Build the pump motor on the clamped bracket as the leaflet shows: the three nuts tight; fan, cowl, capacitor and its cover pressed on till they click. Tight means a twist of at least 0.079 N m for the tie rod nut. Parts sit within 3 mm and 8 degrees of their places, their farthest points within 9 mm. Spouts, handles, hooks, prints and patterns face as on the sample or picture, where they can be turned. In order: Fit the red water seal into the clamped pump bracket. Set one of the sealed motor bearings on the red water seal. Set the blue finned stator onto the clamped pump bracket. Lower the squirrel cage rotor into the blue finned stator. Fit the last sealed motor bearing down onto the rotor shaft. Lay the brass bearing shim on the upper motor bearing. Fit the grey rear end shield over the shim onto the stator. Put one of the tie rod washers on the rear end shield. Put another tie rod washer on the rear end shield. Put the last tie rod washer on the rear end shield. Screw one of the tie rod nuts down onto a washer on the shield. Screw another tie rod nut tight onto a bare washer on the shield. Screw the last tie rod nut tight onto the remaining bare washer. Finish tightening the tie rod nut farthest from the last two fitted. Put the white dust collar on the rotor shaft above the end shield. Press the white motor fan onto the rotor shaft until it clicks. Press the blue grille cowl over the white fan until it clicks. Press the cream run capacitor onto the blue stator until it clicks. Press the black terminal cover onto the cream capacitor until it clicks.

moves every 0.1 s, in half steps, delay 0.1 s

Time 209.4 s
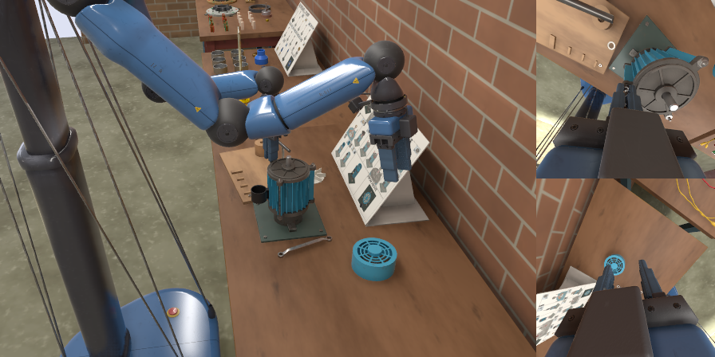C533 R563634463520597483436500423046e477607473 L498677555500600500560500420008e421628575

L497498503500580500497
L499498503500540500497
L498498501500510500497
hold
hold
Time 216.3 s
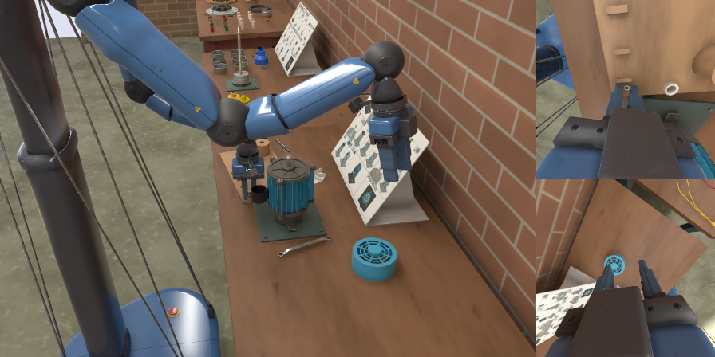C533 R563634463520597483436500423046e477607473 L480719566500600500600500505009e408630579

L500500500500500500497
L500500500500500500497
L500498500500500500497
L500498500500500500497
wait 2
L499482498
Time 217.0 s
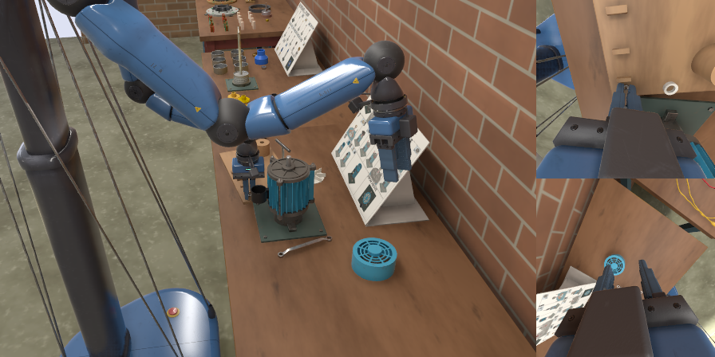C533 R563634463520597483436500423046e477607473 L480719566500600500600500505008e408630579

L499462496500498500500
L497444482500488500500
L496430465500478500500
L493422452500472500500
L495420442500468500500
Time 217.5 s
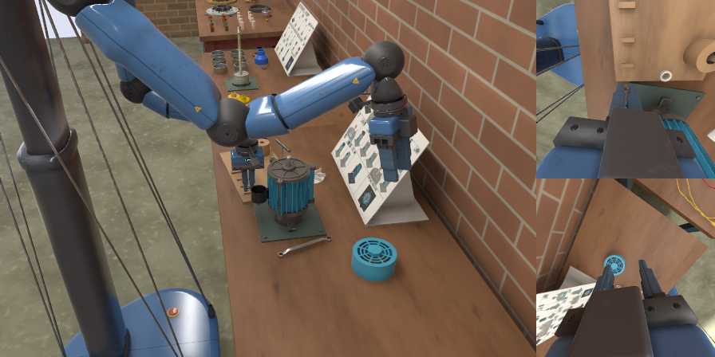C533 R563634463520597483436500423046e477607473 L480707562500600500599500514008e404630579

L500422436501466502500
L505420434499466503500
L515420437498468501500
L527424441500468500500
L545432443500468500500
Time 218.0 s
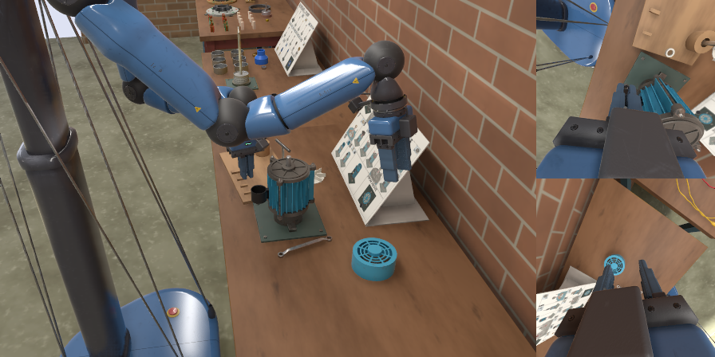C533 R563634463520597483436500423046e477607473 L480687547500600500591500541008e408630577

L560442443498468501500
L569454444499468503500
L570466448501470502500
L562480455500478500500
L547490465499486498500
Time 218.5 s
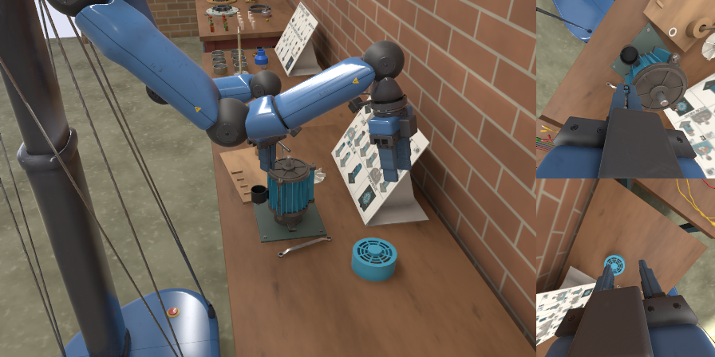C533 R563634463520597483436500423046e477607473 L497670530499600500572500569008e428625566

L529502481499492498500
L514510491
L504508499
L500502500
hold
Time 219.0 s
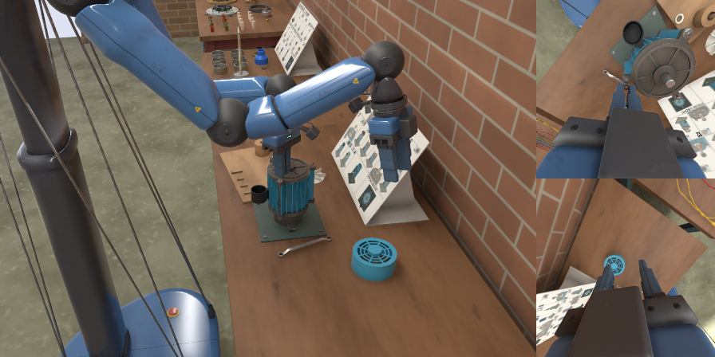C533 R563634463520597483436500423046e477607473 L505671524500600500567500574008e435622562

hold
L500508500
L500516500
L498518501
L498518501
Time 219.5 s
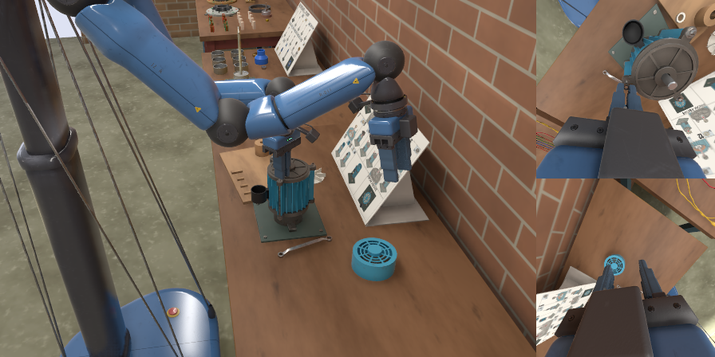C533 R563634463520597483436500423046e477607473 L505673524500600500567500574008e435622562

L500516500
L500514500
hold
hold
hold
hold
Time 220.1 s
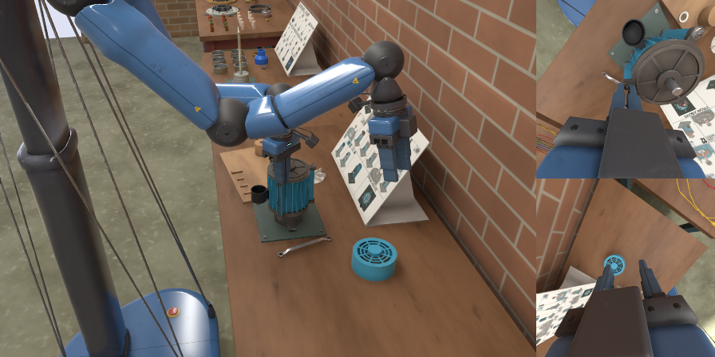C533 R563634463520597483436500423046e477607473 L505676524500600500567500574008e435622562

L497500499500550500500
L494500496500600500500
L492500496500614500500
L491500499500616500500
L492500501500616500500
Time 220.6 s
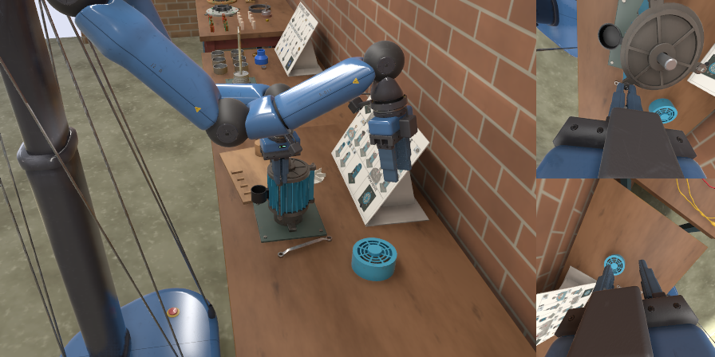C533 R563634463520597483436500423046e477607473 L503676524500600500599500512008e434622562

L491500503500616500500
L491500503500616500500
L491500505500616500500
L494500507500616500500
L495500508500616500500
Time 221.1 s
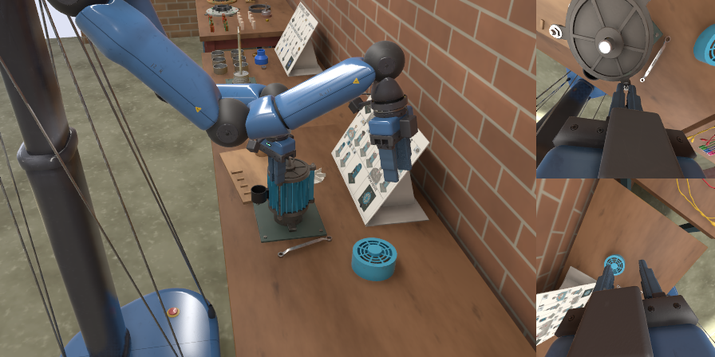C533 R563634463520597483436500423046e477607473 L502676525500600500554500416008e432623563

L497500510502616499500
L499500509502616499500
L501500508500616500500
L503500507500616500500
L505500507502618499500
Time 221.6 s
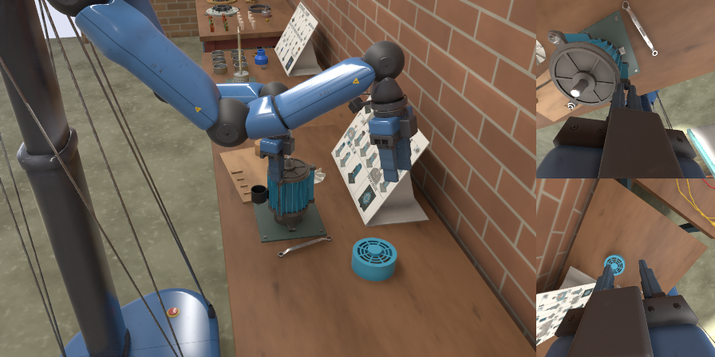C533 R563634463520597483436500423046e477607473 L502677527500600499448500415008e431624564

L505500507502616499500
L506500504502616499500
L508500504502616499500
L507500502500616500500
L506500500500616500500
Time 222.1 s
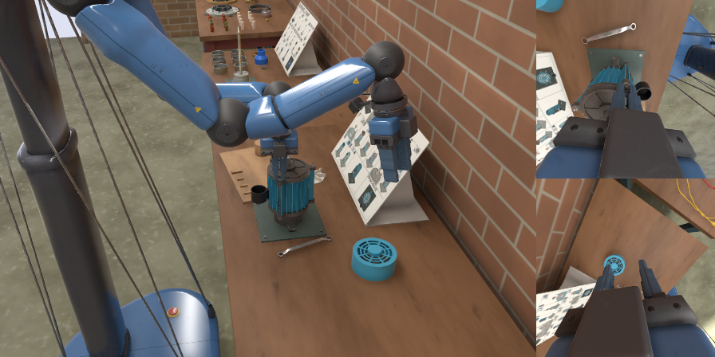C533 R563634463520597483436500423046e477607473 L503677528500600500400500510008e432624564

L507500497502618499500
L505500496502616499500
L504500494499616498500
L504500494500616500500
L502500493500616500500
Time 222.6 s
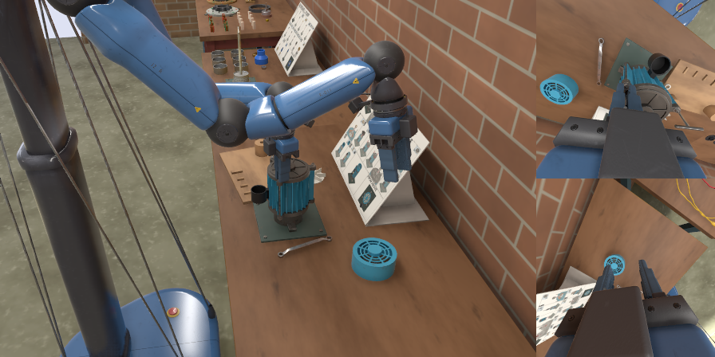C533 R563634463520597483436500423046e477607473 L505677526500600500466500594008e434623563

L500500494499608498507
L499500496499566498500
L500500500500524500500
L500500500
hold
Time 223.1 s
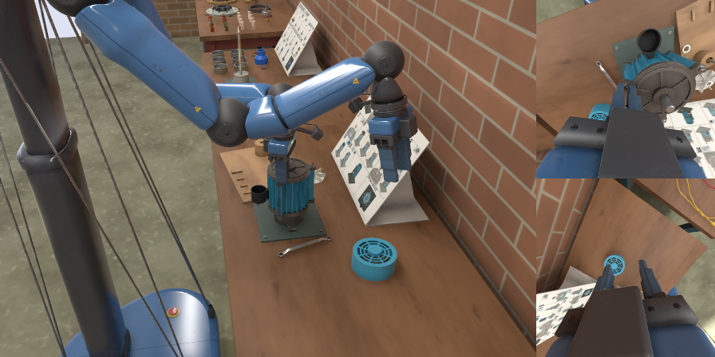C533 R563634463520597483436500423046e477607473 L505677525500600500529500596013e435622562

hold
L500500500500490500500
L499500503500450500500
L498500507500408500500
L496500508500392500500
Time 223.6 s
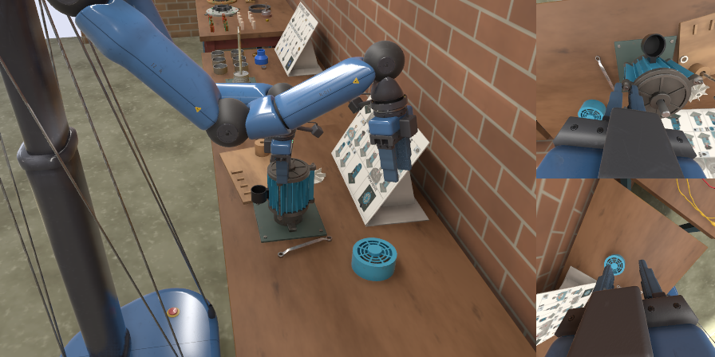C533 R563634463520597483436500423046e477607473 L505677526500600500502500600015e435622563

L496500506500388500500
L494500507500386500500
L493500505500386500500
L494500502500388500500
L494500500500388500500
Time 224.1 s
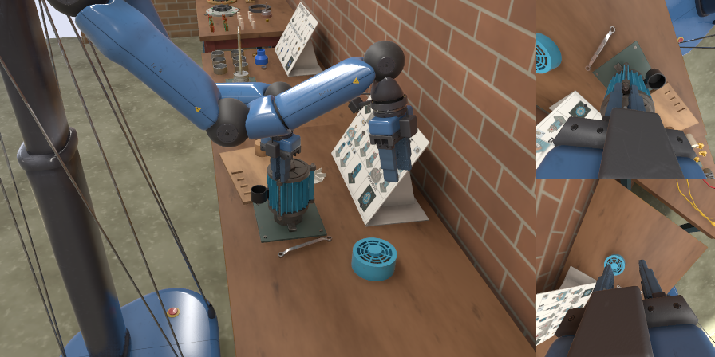C533 R563634463520597483436500423046e477607473 L504677527500600500413500549015e433623564

L493500498500386500500
L493500498500386500500
L495500498498386501500
L497500497498388501500
L497500497501388502500
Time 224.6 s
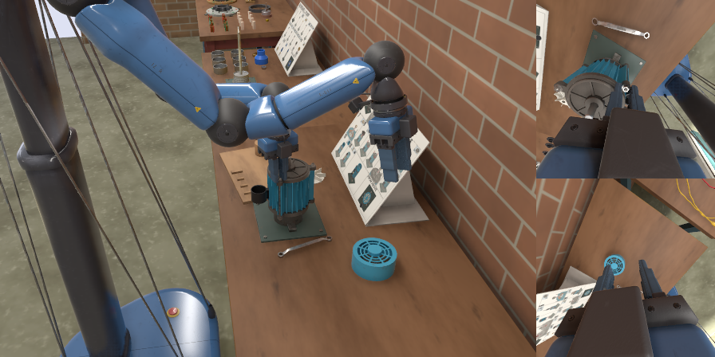C533 R563634463520597483436500423046e477607473 L503677527501600500416500445015e432624564

L499500496501386502500
L500500496500386500500
L499500498500386500500
L499500498498386501500
L502500499498386501500
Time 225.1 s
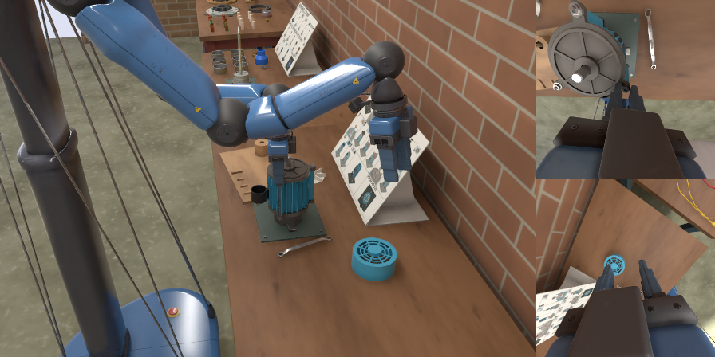C533 R563634463520597483436500423046e477607473 L502677526500600501510500400015e432623563

L502500499500388500500
L500500500500388500500
L500500500500386500500
L503498501500386500500
L503498501500386500500
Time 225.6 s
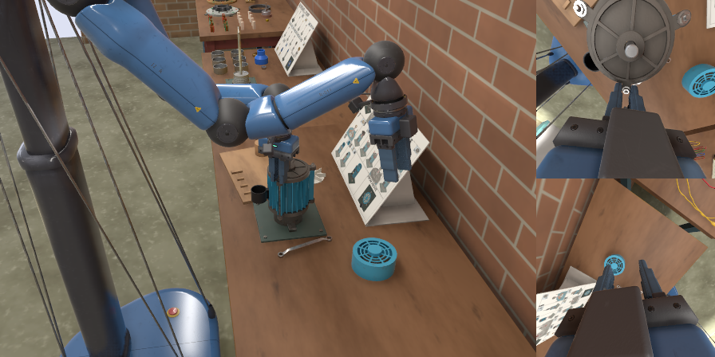C533 R563634463520597483436500423046e477607473 L503677526500600500588500453015e433623563

L501500502500394500491
L500500500500436500500
L499500503500478500500
hold
hold
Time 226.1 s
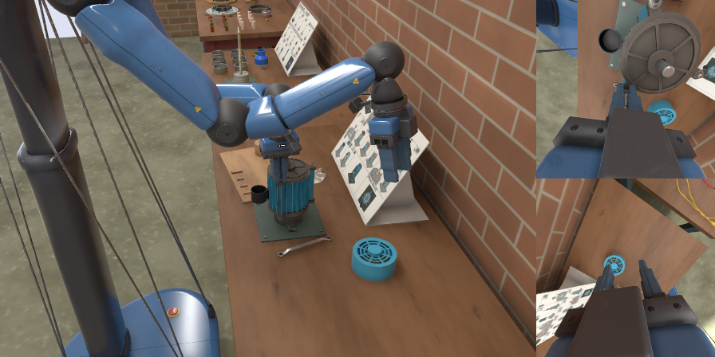C533 R563634463520597483436500423046e477607473 L503677526500600500597500524009e433623563

hold
L498500501500502500496
hold
hold
L500500500500548500500
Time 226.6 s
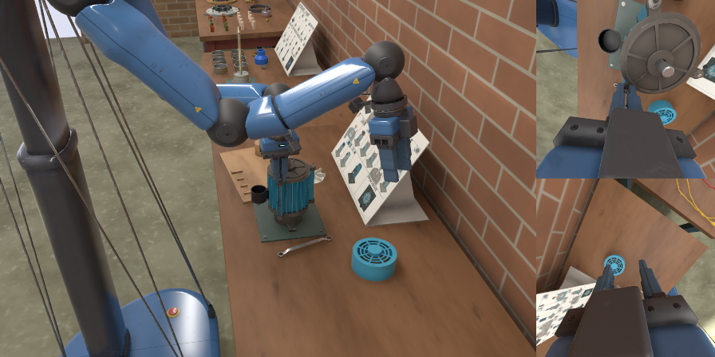C533 R563634463520597483436500423046e477607473 L503677526500600500597500523008e433623563

L500500500500596500500
L500500500500612500500
L498500501500614500500
L498500501500614500500
L498500501500612500500
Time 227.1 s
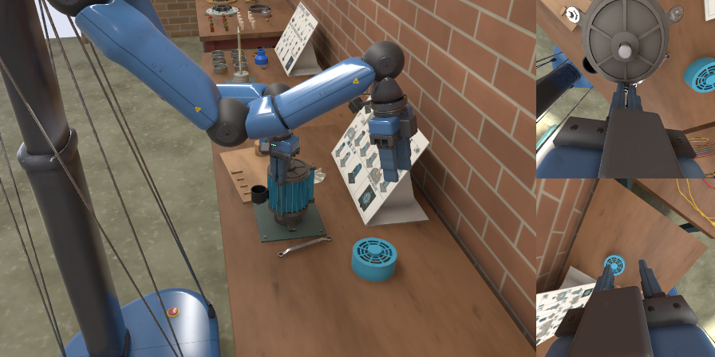C533 R563634463520597483436500423046e477607473 L503677526500600500578500437008e433623563

L498500501500612500500
L498500501500614500500
L498500501500614500500
L498500501500614500500
L498500501500614500500
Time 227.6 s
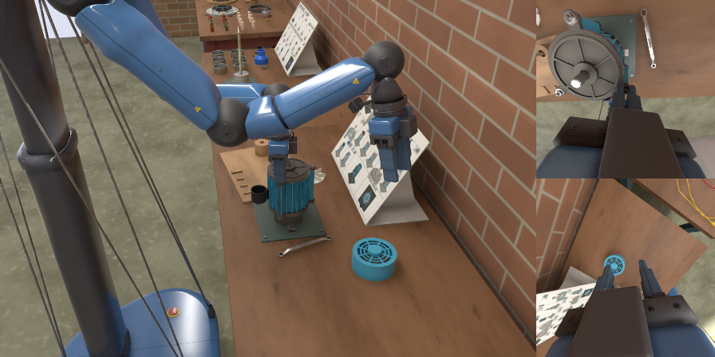C533 R563634463520597483436500423046e477607473 L503677526500600500480500402008e433623563

L498500501500614500500
L498500501500614500500
L498500501500614500500
L498500501500614500500
L498500501500612500500
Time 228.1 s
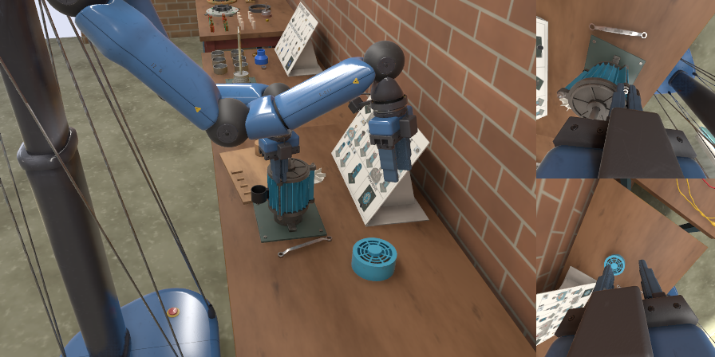C533 R563634463520597483436500423046e477607473 L503677526500600500404500473008e433623563

L498500501500614500500
L498500501500614500500
L498500501500614500500
L498500501500614500500
L498500501500612500500
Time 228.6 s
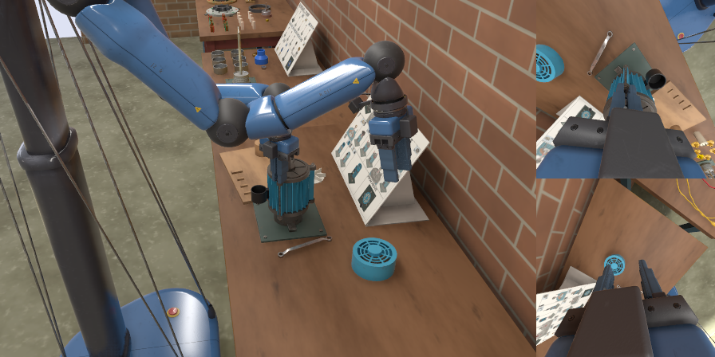C533 R563634463520597483436500423046e477607473 L503677526500600500431500573008e433623563

L500500500500614500500
L501500502500614500500
L500500500500606500510
L500500500500566500507
hold
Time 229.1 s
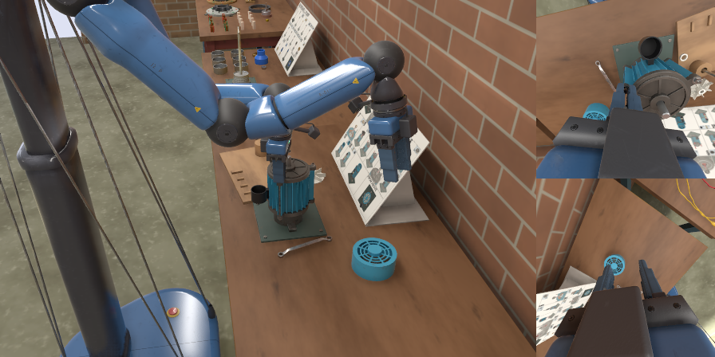C533 R563634463520597483436500423046e477607473 L503677526500600500526500597008e433623563

hold
hold
hold
L501500502500492500500
L501500502500452500500
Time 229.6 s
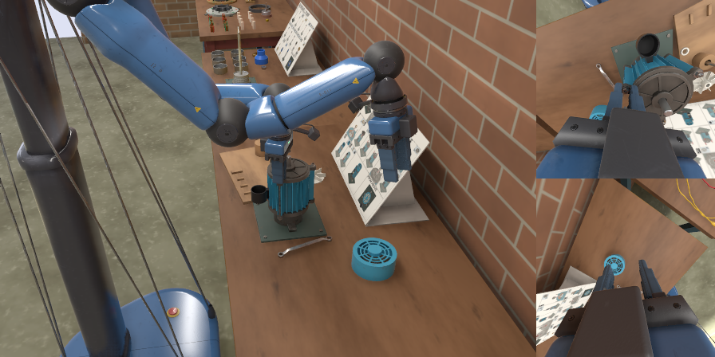C533 R563634463520597483436500423046e477607473 L503677526500600500529500596015e433623563

L498500501500408500500
L498500501500390500500
L498500501500388500500
L500500500500386500500
L500500500500386500500
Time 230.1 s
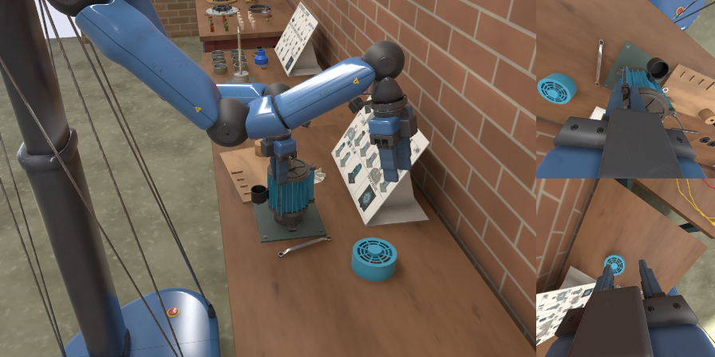C533 R563634463520597483436500423046e477607473 L503677526500600500443500582015e433623563

L498500501500388500500
L498500501500388500500
L500498500500386500500
L500498500498386501500
L500500500500386500500
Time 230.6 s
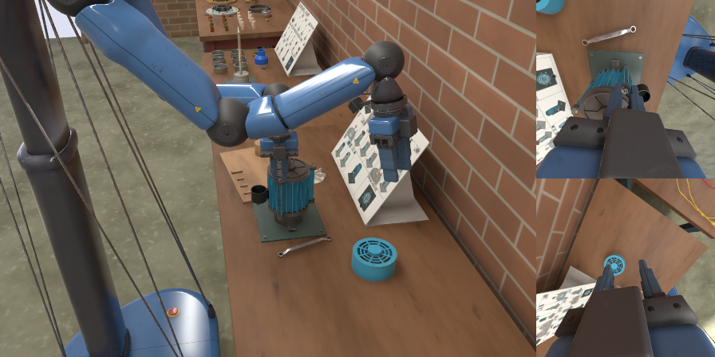C533 R563634463520597483436500423046e477607473 L503677526500600500401500487015e433623563

L500500500500388500500
L498500501500388500500
L498500501500386500500
L500500500500386500500
L500500500498388501500
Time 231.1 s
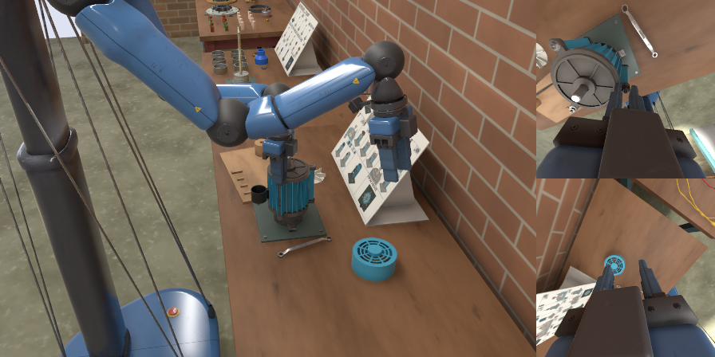C533 R563634463520597483436500423046e477607473 L503677526500600500466501406015e433623563

L500500500498386501500
L498500501500386500500
L498500501500388500500
L498500501500388500500
L500500500500386500500
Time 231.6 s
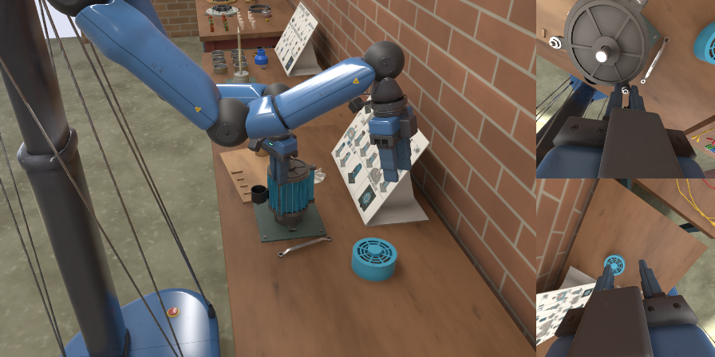C533 R563634463520597483436500423046e477607473 L503677526500600500567500426015e433623563

L500500500498386501500
L500498500498388501500
L500498500500396500491
L500498500500434500500
hold
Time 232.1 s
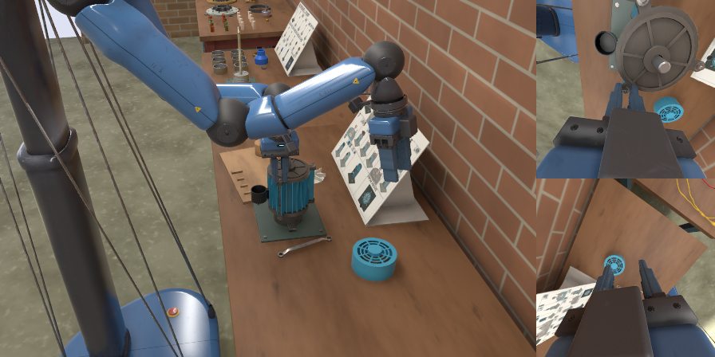C533 R563634463520597483436500423046e477607473 L503677526500600500598500518015e433623563

L500500500
L500500500500500500500
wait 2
L500500500500500500497
L500500500500500500497
L500500500500500500497
L500500500500500500497
L500500500500508500497
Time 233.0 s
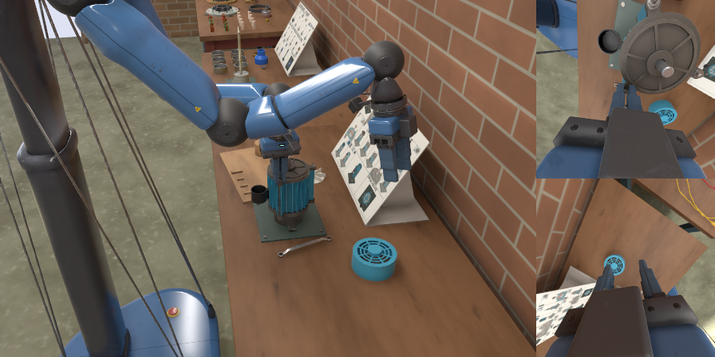C533 R563634463520597483436500423046e477607473 L503677526500600500597500522008e433623563

L500500500500548500497
L500500500500592500497
L500500500500610500497
L500500500500612500500
L498500501500612500500
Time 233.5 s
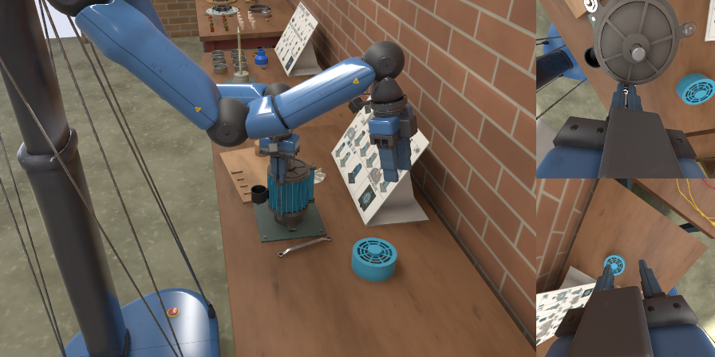C533 R563634463520597483436500423046e477607473 L503677526500600500589500455008e433623563

L498500501499614498500
L498500501500614500500
L498500501500612500500
L498500501500614500500
L498500501500614500500
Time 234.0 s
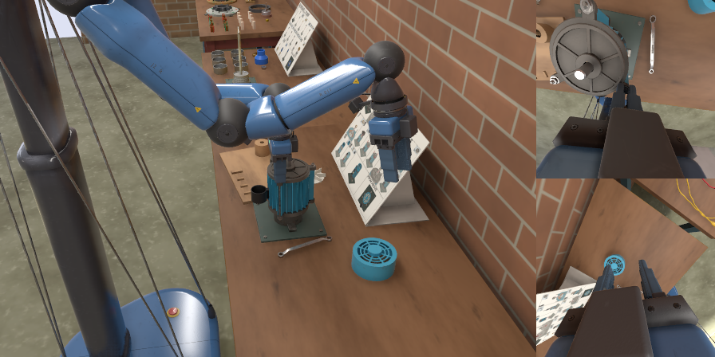C533 R563634463520597483436500423046e477607473 L503677526500600500501500400008e433623563

L498500501500612500500
L498500501500612500500
L498500501500614500497
L499500503502614499497
L499500503500614500497
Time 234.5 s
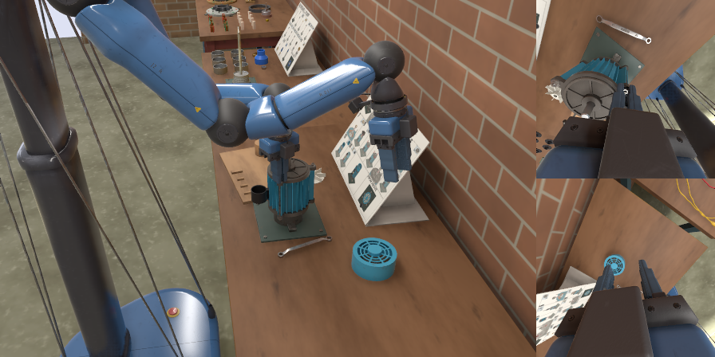C533 R563634463520597483436500423046e477607473 L503677525500600500412500452008e433623563

L499500503500614500500
L499500503500612500500
L499500503500614500500
L499500503500614500500
L501500502501612497500
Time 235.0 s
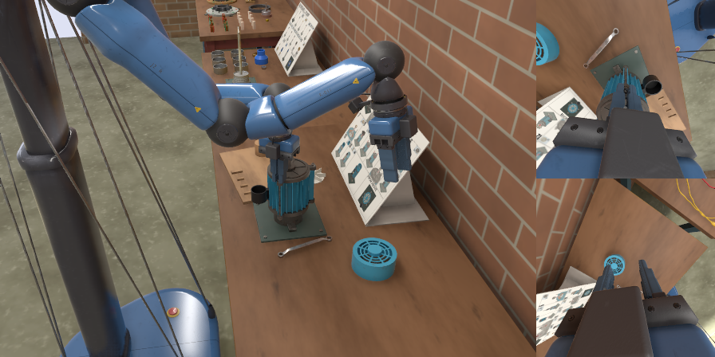C533 R563634463520597483436500423046e477607473 L503677525499600499418500557008e433623563

L501500502501612497500
L501500502500614500500
L501500502500614500500
L501500502500606500510
L501500502500566500507
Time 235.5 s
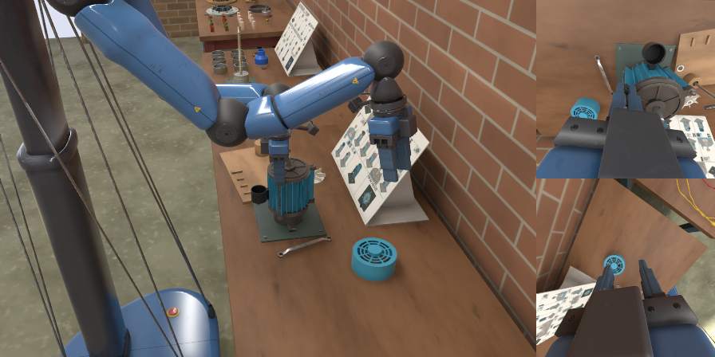C533 R563634463520597483436500423046e477607473 L503677526500600500501500600008e433623563

hold
L500500500500502500500
L503500503500492500500
L503500503500450500500
L501500502500408500500
